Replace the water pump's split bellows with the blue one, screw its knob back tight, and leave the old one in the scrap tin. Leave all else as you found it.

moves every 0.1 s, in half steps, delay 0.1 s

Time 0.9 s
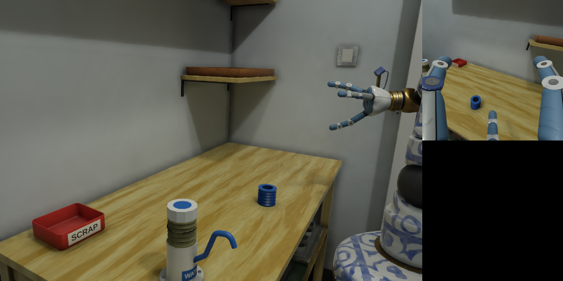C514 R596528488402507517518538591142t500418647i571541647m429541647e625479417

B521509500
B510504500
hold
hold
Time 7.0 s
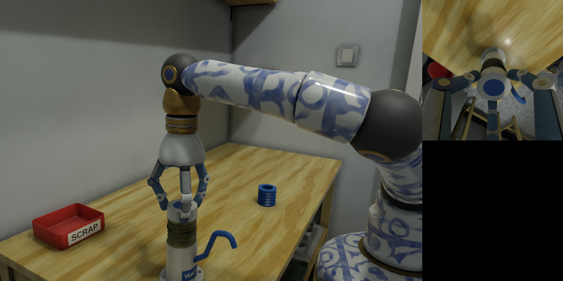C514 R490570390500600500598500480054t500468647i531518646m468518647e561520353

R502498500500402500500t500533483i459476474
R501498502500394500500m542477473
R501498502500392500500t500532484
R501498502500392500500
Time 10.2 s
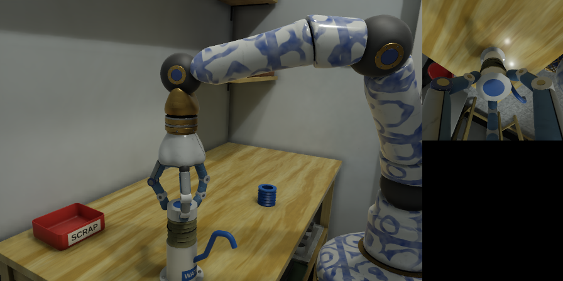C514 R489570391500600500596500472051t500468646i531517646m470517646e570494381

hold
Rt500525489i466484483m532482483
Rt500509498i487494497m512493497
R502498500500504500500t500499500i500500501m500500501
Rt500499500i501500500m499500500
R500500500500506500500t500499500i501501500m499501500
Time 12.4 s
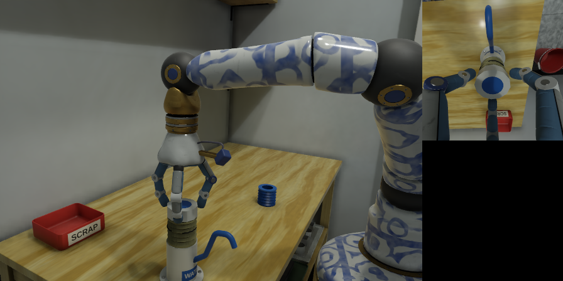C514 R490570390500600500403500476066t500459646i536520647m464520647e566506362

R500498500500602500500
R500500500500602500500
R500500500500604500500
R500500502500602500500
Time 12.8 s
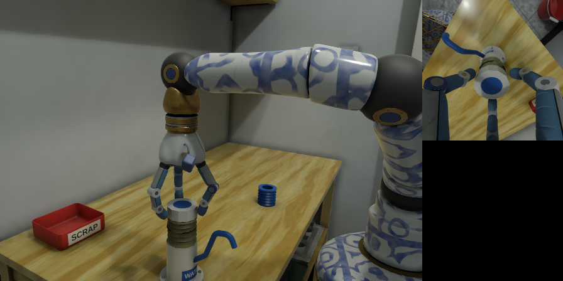C514 R490569390500600500409500542066t500459646i536520647m464520647e565510358

R500500502500602502500
R500500500500602502500
R502500500500604500500
R500500500500602500500
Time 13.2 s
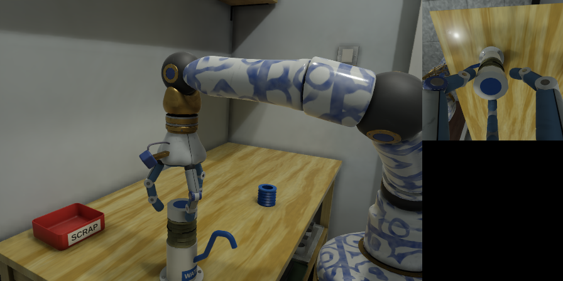C514 R490569390500600500474500597066t500459646i536520647m464520647e562517354

R500500500500602500500e487530486
R500500500500604500500
R500500502500596500500
R500500502500558500500
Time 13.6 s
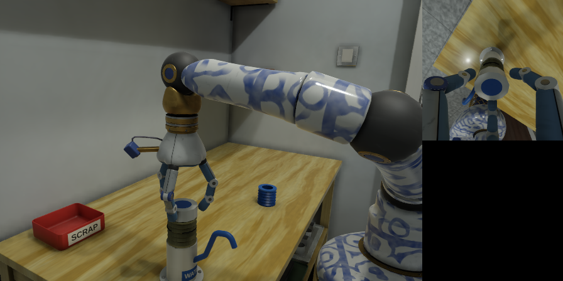C514 R490570390500600500549499587066t500459646i536520647m464520647e560523351

R500500500500520500500
hold
hold
Rt500502500i497499500m503499500
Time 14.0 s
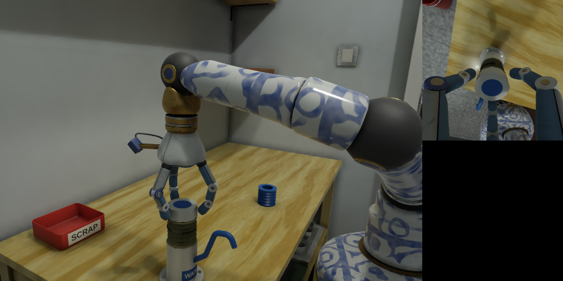C514 R490570390500600500563499577065t500460646i536520647m465520647e560524351

Rt500504500i495498500m504498500
Rm504498500
R500500500500496502500t500504500i496497500m500501500
R500502500500484500500t500504501i496498500m500501500
R500500500500448500500t500505499i492495498m509495498
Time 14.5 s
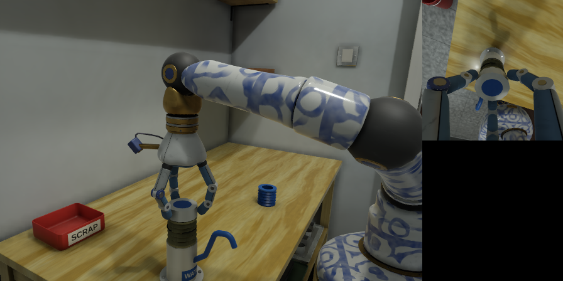C514 R490570390500600500559500581058t500464646i531518647m466520647e560523351

R500498502500410500500t500518494i477487490m526485490
R501496502500394500500t500530487i465479479m538477479
R502494500500390500500i467481480m537480480
R502494500500390500500t500527488i470483483m533482483
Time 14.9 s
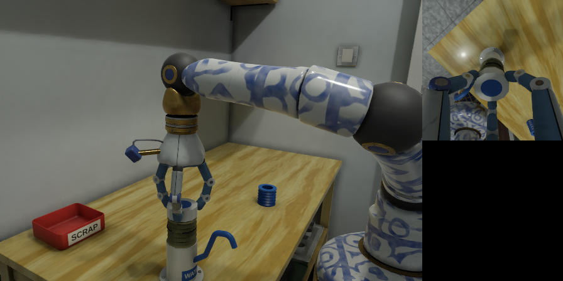C514 R489570390500600500490500599051t500466646i527515646m469517646e563517354

R501496502500390500500t500524491i473485486m530484486
R501496502500390500500t500522492i474486488m527485488
R501498504500390500500t500521492i475487488m526486488
R501498504500392500500t500520493i476487489m525486489
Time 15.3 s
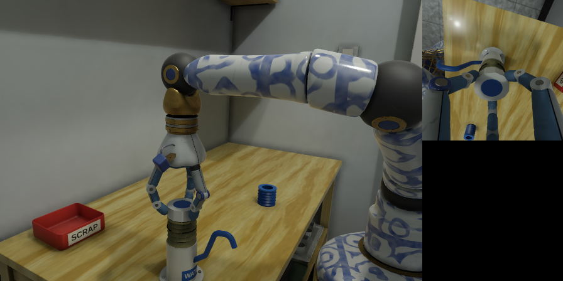C514 R490570390500600500419500559052t500465646i528515646m469518646e565510358

R499496504500390500500t500520493i477488489
R499496504500392500500i476488489m524486490
R499498506500392500500
R499498506500390500500
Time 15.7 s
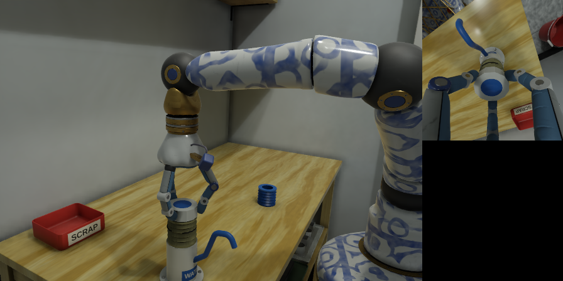C514 R490570390500600500402500480052t500465646i528515646m470518646e567504364

R499496506502390500500
R497496505502392500500
R497498503500390500500
R497498503500390500500
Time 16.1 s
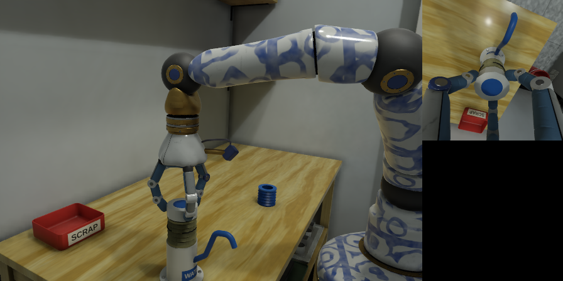C514 R490570390501600500449500414052t500465646i529515646m470518646e569499370

R495496503500390502500
R495496503500390502500t500521492i474488488m523484489
R495496503500390500500
R496496501500390500500
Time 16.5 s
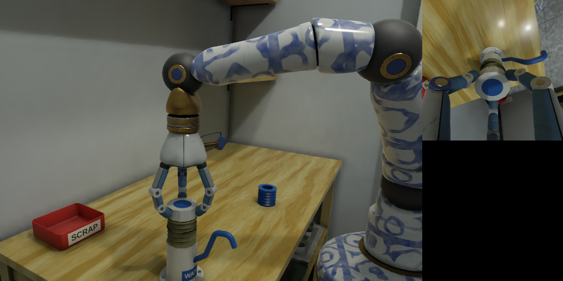C514 R490569390501600500529500404052t500466646i529515646m471519646e569496376

R496494501500390502500
R496492501500390502500
R496490499500396500500i473487487m524482488
R496490499500438500500
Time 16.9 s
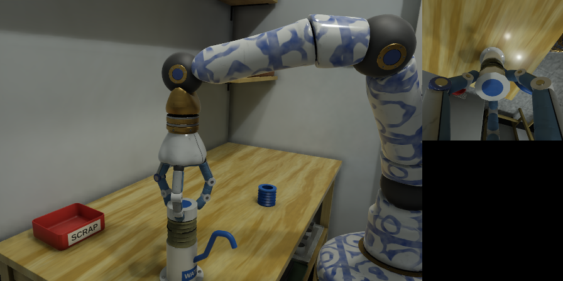C514 R490569391501600500590500456052t500466646i529516646m470519646e570494380

R497492497500478502500
hold
hold
R499496498t500515495i480489491m519486492
R499494498500504502500t500505499i493496498m507495498
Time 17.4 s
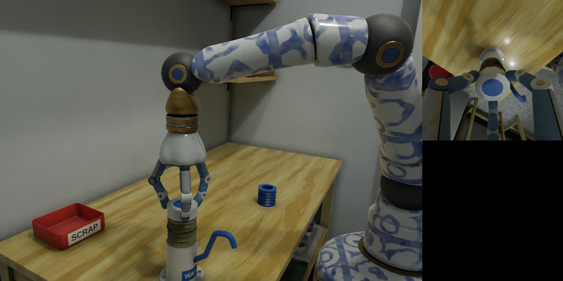C514 R490569391500600500594500465052t500466646i529516646m470519646e570493381

R497492497500508500500t500499500i501500500m499500500
R497494497500516500500t500499500i501501500m499501500
R498496500500550502500t500498500i500501500m498500500
R500498500500586500500t500498500i500501500m498501500
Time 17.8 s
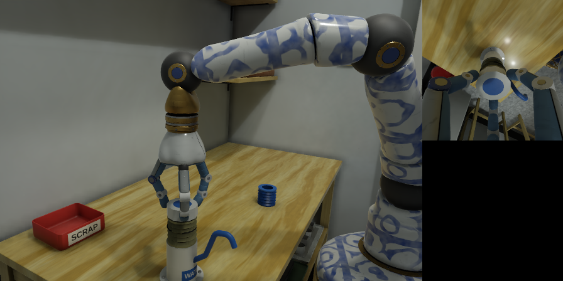C514 R490569390500600500590500455057t500465646i533517647m469520646e570494380

R500500498500600500500t500496500i501502500m496501500
R500500500500604500500t500497500i500502499m497501500e499510479
R500498500500604500500m499500500
R500498502500604500500i501501500
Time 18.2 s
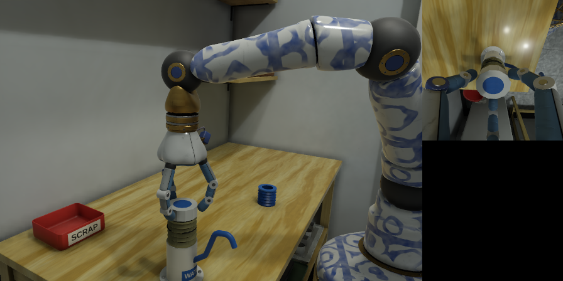C514 R490568390500600500535500406062t500461646i533519646m465521646e569496374

R500500500500602500500i501501500
R500500500500604500500m499500500
R500500500500602500500t500499500i501501500m499500500
R500500500500604500500
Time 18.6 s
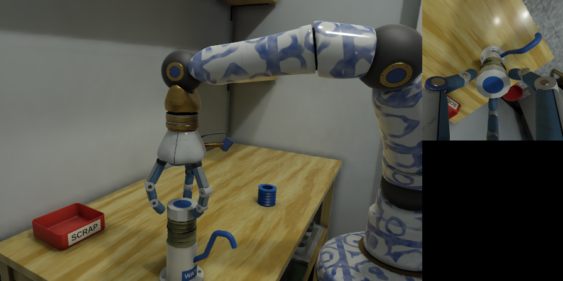C514 R490568390500600500458500409063t500461646i534520646m465521646e568500368

R500500500500602500500
R500500502500604500500t500499500
R500500502500602500500i501500500
R500500502500602500500
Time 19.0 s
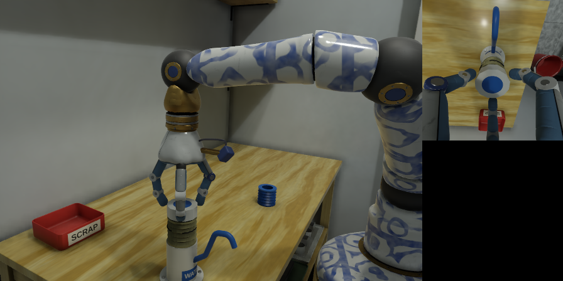C514 R490569390500600500410500456064t500460646i535520646m465521646e567504364

R500498500500602500500
R500498500500602500500
R500500500500602500500
R500500500500604500500
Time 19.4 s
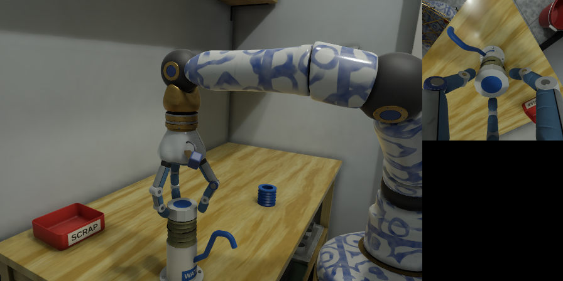C514 R490568390500600500408500540065t500459646i535520646m465521646e565511358

R502500500500604502500
R501500502500602502500
R500500500498602500500
R498500500498604500500
